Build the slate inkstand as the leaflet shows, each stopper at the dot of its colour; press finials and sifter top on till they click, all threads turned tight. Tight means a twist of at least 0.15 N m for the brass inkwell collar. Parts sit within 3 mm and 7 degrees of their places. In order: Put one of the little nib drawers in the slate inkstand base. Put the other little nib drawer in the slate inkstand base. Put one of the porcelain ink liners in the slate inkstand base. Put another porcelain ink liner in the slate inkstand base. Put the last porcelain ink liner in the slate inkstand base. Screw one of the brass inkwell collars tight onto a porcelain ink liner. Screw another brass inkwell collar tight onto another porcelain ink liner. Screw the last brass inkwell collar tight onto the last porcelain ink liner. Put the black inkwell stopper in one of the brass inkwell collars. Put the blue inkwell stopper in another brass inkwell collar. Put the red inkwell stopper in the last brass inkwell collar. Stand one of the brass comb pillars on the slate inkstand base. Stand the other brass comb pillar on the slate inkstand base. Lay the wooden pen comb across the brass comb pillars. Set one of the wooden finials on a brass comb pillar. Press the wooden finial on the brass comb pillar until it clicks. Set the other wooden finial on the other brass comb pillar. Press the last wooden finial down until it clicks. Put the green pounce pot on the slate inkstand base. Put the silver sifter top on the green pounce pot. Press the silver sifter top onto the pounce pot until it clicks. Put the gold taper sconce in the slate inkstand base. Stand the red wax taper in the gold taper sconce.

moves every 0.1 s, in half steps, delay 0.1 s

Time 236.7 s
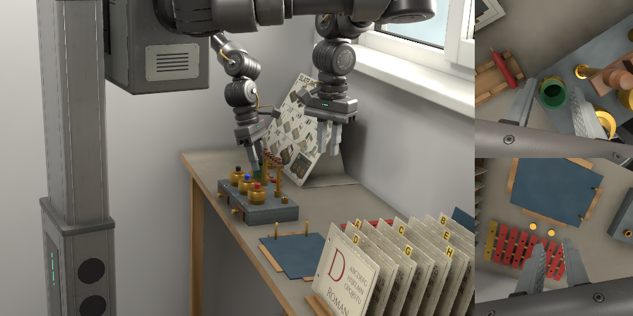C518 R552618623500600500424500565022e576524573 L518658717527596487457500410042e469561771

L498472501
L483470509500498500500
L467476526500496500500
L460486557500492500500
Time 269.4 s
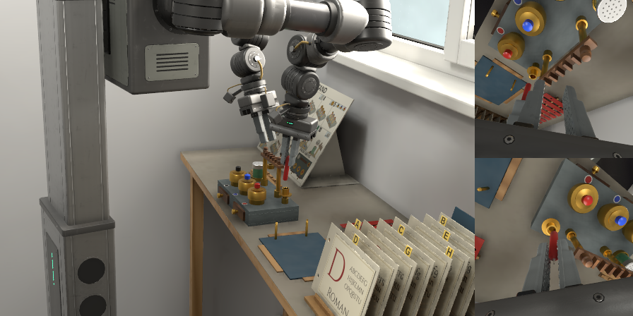C518 R534640671494600506411492546011e567544621 L522633698526594476567500574024e479548767

R500518500495496494500 L470538614524500526500e491482508
R501510498 L473542613522500523500
L474540601519500520500
L475538584514500515500
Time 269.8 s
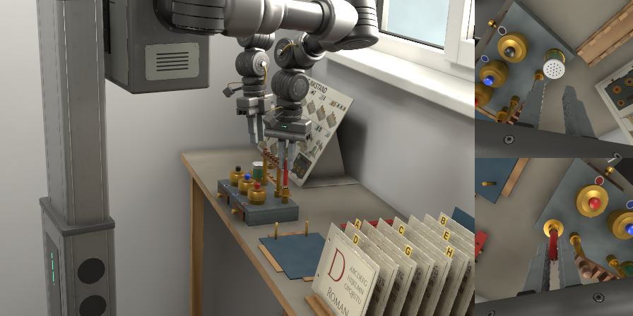C518 R533644672500600500409500542011e562545628 L516641721508599492567501574024e476544770

L481530565512500510500
L488522547507500506500
L494512527505500504500
hold
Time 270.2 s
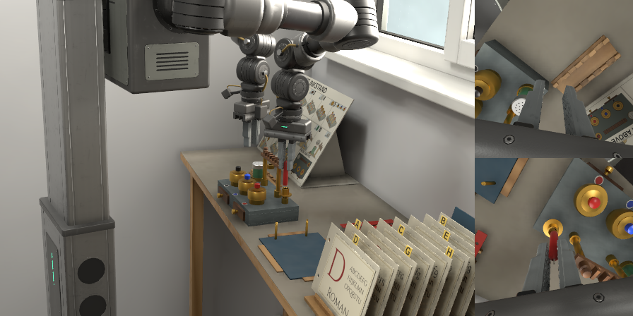C518 R533644672500600500409500542011e562545628 L512647736500600499567501574024e474546771

L500500500
L500500500500500500500
hold
hold
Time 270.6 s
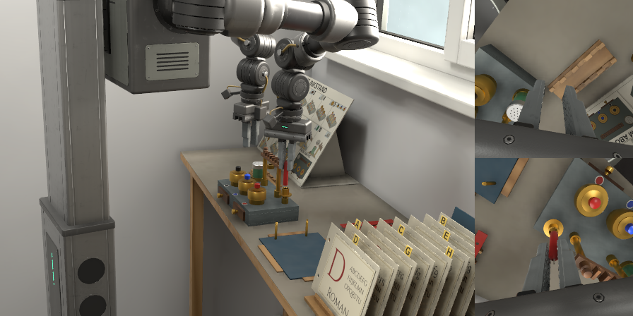C518 R533644672500600500409500542011e562545628 L511648737499600501567500574024e474547771

R500504500
R502506499
R502508499
R501510498
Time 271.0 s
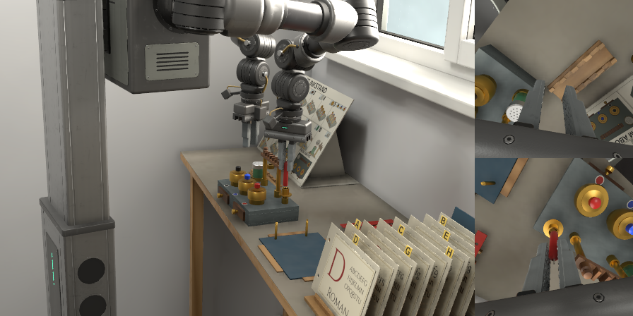C518 R533645672500600500409500542011e562545628 L511648737499600500567500574024e474547771

R498512499
R500510500
R500512500
R500514500
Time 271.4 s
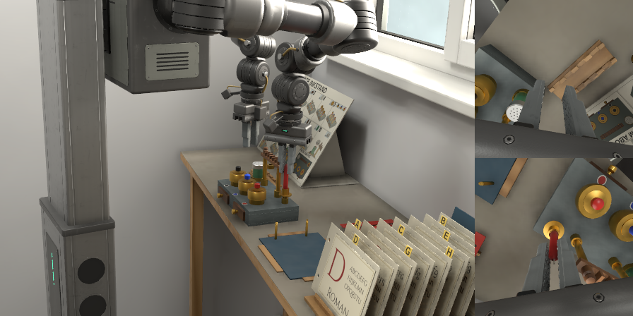C518 R534647672500600500409500542011e562547628 L511648737499600501567500574024e474547771

R500516500
R500516500
hold
hold
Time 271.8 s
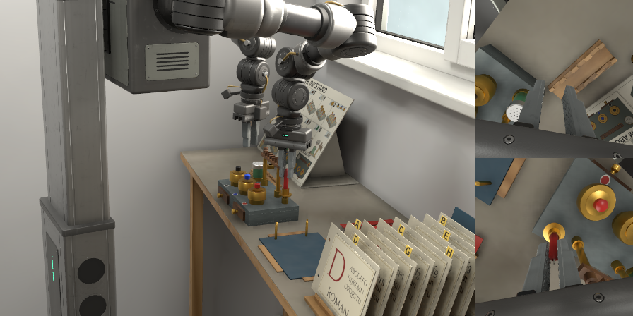C518 R534650672500600500409500542011e561549628 L511648737499600501567500574024e474547771

hold
R500502500500500500511
hold
hold
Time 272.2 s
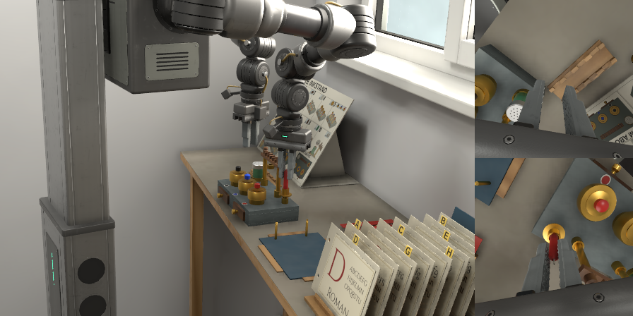C518 R534650672500600500409500542020e561549628 L511648737499600501567500574024e474547771

hold
R500490500
R501474498
R501458498
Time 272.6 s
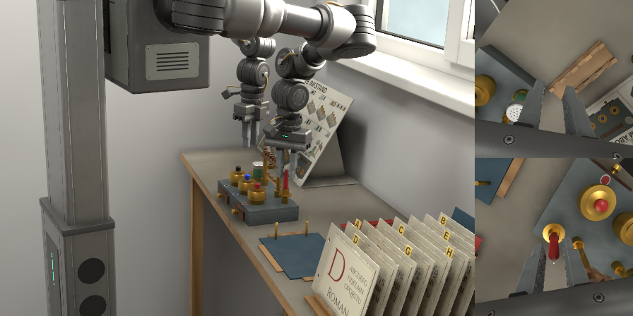C518 R534649672500600500409500542022e561549628 L511648737499600500567500574024e474547771

R503448497
R518446482
R541450460e530450455
R565460436500500500538
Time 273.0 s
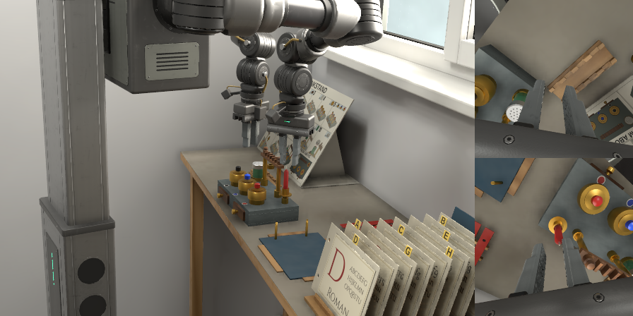C518 R536639670500600500409500542022e564542626 L511648737499600500567500574024e474547771

R580470421
R577480423
R567490434
R550496450
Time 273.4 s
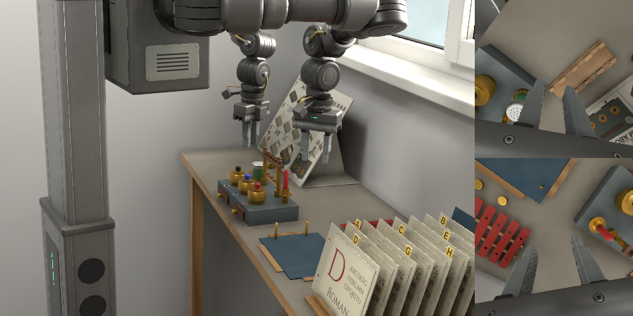C518 R551633655500600501409500542049e572535608 L512648737499600501567500574024e474547772

R537498465
R520498481
R509500492
hold
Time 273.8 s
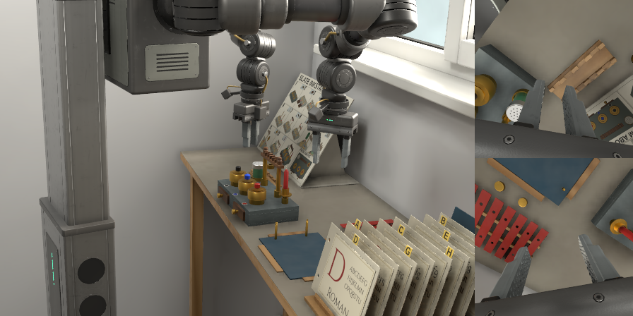C518 R558633649500600500409500542060e575533598 L511648737499600500567500574024e474547771

hold
hold
hold
hold
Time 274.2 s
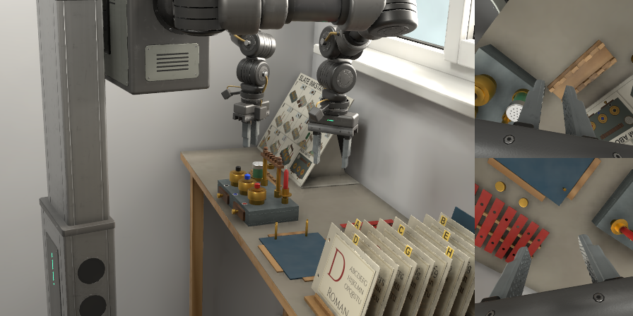C518 R558633648500600500409500542060e575533598 L511648737499600501567500574024e474547771

hold
hold
hold
hold
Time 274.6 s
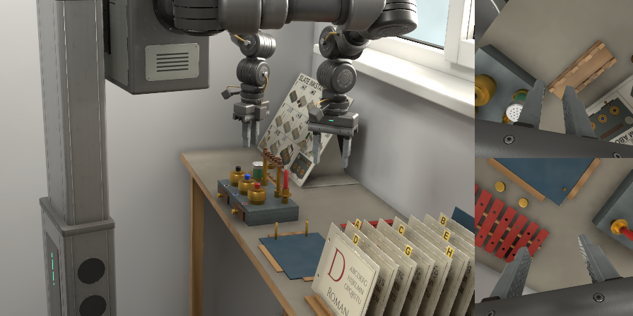C518 R558633648500600500409500542060e575533598 L511648737499600501567500574024e474547771

done
